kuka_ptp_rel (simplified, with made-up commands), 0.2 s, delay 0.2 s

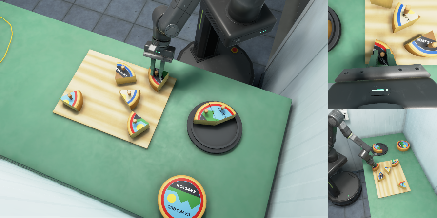R joints 71 40 93 34 27 -61, 234 -507 901, 37 -31 -88, -63 -78 0, 23. Torso joints 461. Camera 744 -684 1826, -35 14 -92, 38 92 0

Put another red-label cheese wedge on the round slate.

GRIP(20.1)
